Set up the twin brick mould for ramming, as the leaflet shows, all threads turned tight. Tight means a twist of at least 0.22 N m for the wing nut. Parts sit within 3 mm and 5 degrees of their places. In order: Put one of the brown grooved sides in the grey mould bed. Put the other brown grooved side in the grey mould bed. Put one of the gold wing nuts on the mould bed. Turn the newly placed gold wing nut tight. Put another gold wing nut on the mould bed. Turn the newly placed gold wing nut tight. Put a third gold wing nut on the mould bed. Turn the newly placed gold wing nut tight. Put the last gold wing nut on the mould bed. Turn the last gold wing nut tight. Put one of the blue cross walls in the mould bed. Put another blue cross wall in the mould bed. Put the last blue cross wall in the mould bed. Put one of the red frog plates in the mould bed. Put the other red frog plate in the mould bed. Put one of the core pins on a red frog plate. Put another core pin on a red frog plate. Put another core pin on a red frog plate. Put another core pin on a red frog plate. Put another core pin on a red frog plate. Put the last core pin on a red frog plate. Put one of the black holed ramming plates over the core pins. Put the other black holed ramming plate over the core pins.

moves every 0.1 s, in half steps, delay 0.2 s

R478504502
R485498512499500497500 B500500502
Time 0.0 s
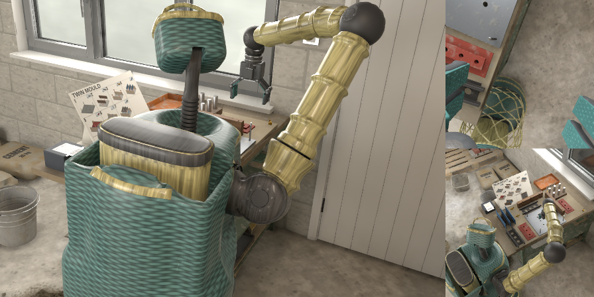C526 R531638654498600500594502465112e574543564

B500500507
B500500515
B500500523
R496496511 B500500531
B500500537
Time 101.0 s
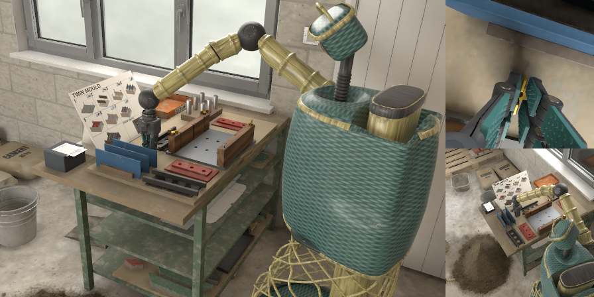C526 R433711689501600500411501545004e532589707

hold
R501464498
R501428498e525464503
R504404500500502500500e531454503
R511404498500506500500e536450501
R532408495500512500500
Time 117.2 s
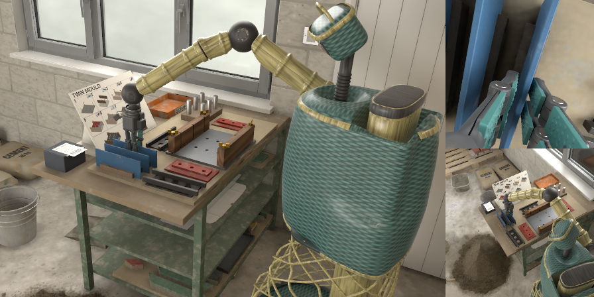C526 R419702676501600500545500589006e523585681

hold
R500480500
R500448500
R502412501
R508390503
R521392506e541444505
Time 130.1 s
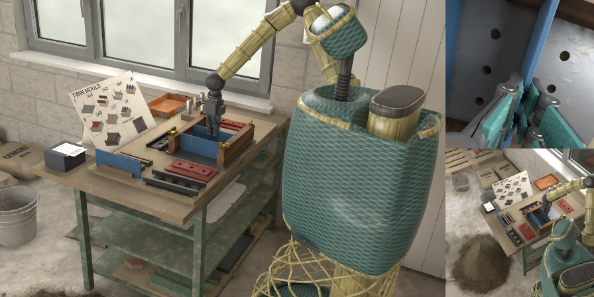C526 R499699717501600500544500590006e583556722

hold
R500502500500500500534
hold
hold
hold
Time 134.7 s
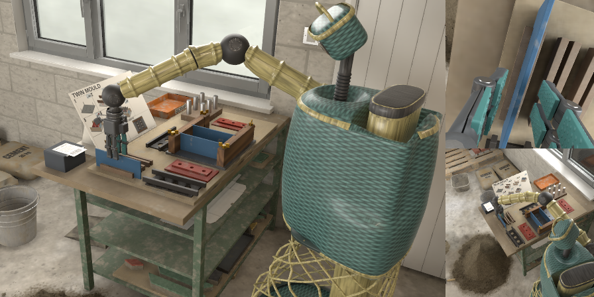C526 R407699652501600500545499589040e514598678

R499500502
hold
R500498500500500500460
hold
hold
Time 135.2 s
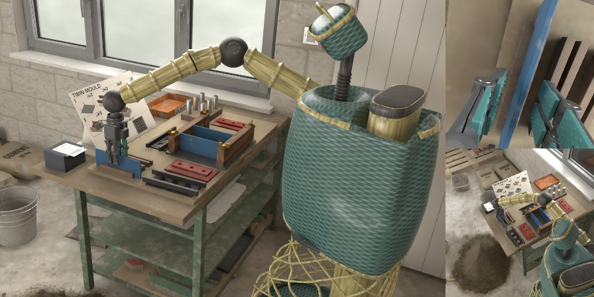C526 R407702652501600500545499589040e514599678

hold
hold
hold
R501494498
R500466500
R500432500
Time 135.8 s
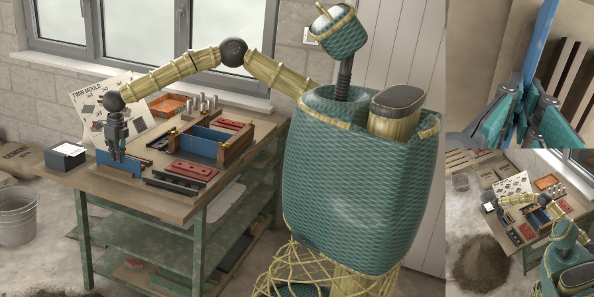C526 R407702652501600500545499589006e514599678

R503404503
R510394508e527450508
R522398521e537444522
R539412534
R557434549
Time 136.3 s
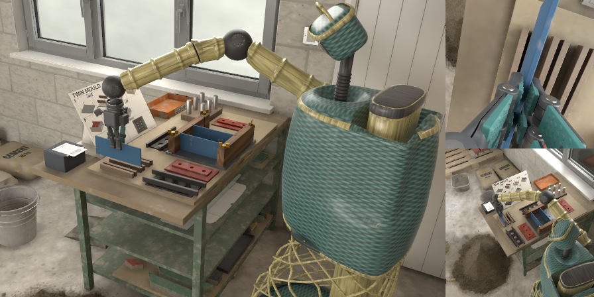C526 R409680654501600500545499589006e521587679

R569456562
R577476569e566448565
R580488572
R582492573
R581494570
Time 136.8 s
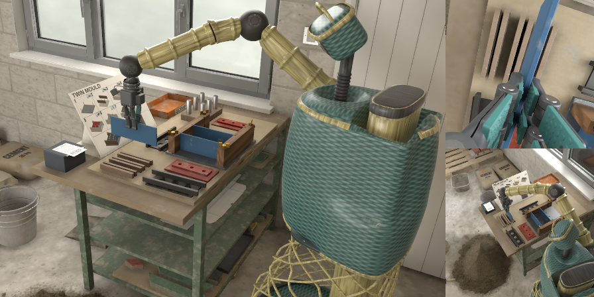C526 R425671668500600500545500589006e537572693

R581494570e568468559
R581494570e570472560
R580494572e571474556
R581494570e570476552
R581494568e573478550
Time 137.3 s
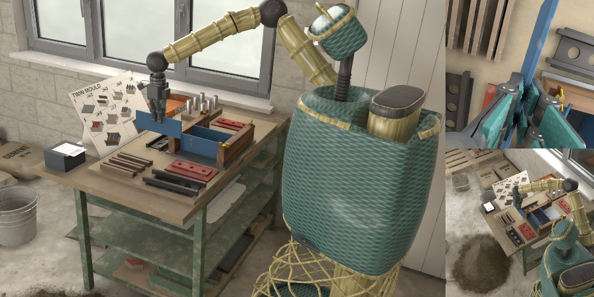C526 R447671687500600500545500589006e556563708

R581494570e574482549
R581494570
R581494570
R579494570e578492544
R579494570e580496544
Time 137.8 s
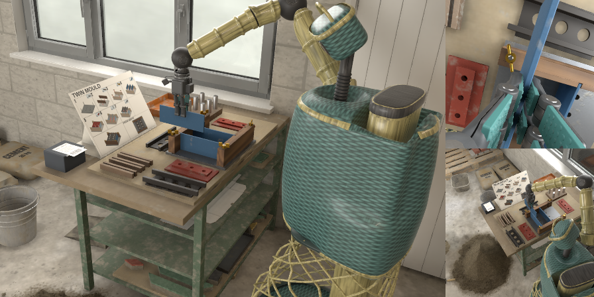C526 R469671706500600500545500589006e577558721

R580494572e581498541
R581494570e582498539
R579494568
R577494569
R574500566e577510533
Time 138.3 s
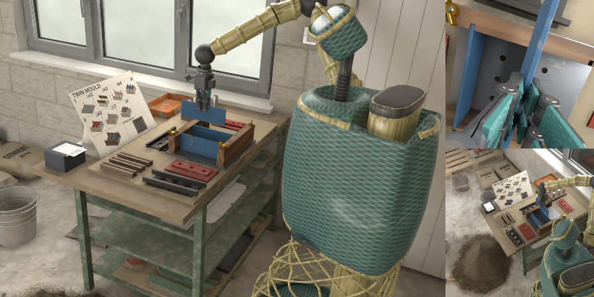C526 R492671724500600500545500589006e599557732

R570506560500500500500
R556520551
R540528536
R519518518
R505502504
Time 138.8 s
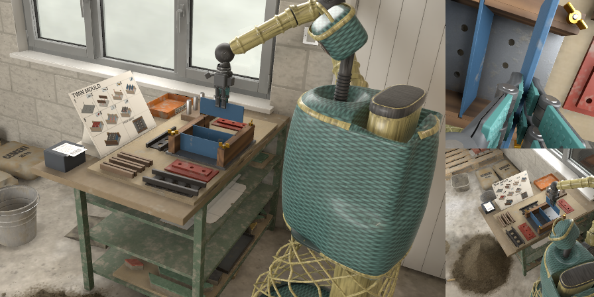C526 R510675740500600499545501589006e616561739

hold
hold
hold
hold
hold
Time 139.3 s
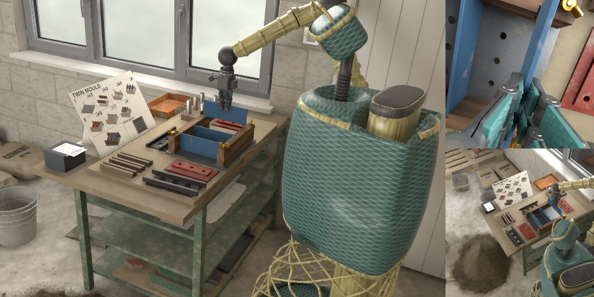C526 R511677741500600499545500589006e616561739

R499492497
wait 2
R501494498
hold
R501498498
R501506498
R501510498
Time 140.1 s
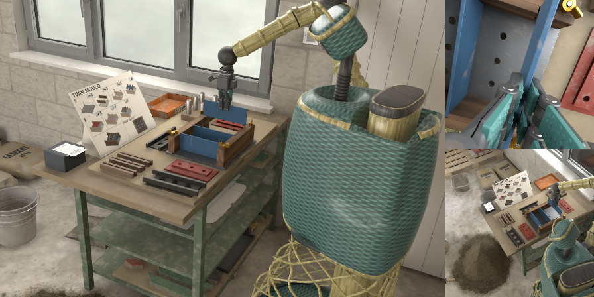C526 R511677741500600499545500589006e616561739

R501510498
R501506498
hold
hold
hold
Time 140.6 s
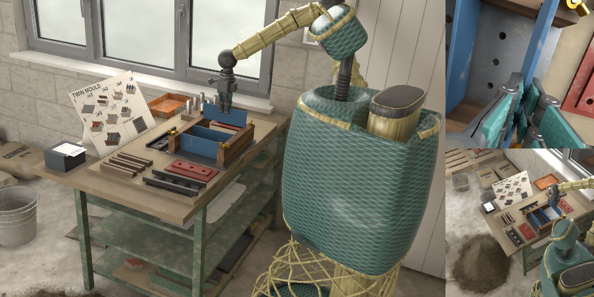C526 R511681741500600499545500589006e614562740

R501524498e490514511
R501556498e475522516
R500572500e467524515
R500564500e468524512
R503544499
R503526499
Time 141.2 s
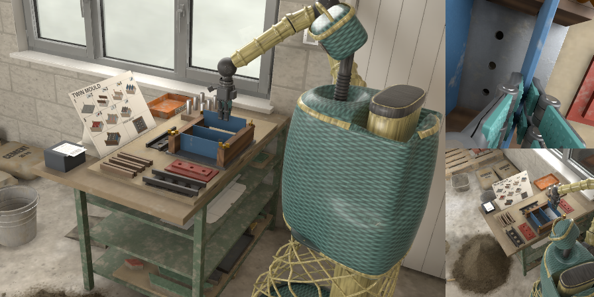C526 R511693741500600499545500589006e608567743

R501508498
hold
hold
R501502498500500500540
R501502498500500500540
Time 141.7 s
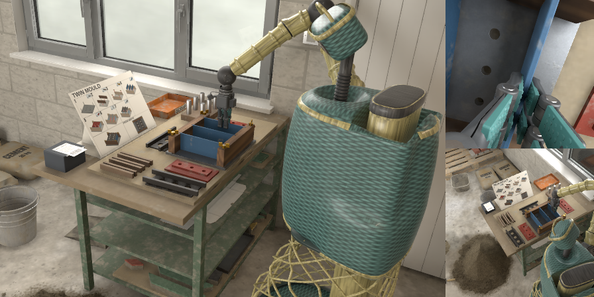C526 R511699741500600499545500589006e606568744

R500500500500500500540
R500500500500500500531
hold
hold
R501482503
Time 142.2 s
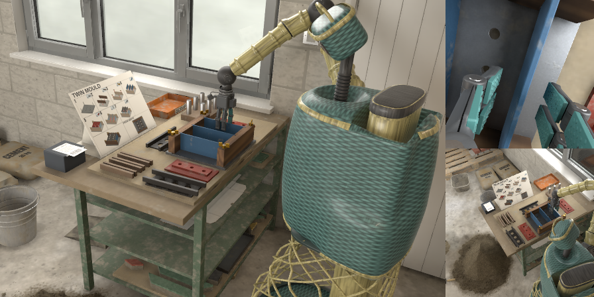C526 R511699741500600499545500589060e606568744

R503450510
R509432529e547488500
R514432554e556498510
R521452576e556510516
R524472590e547518522
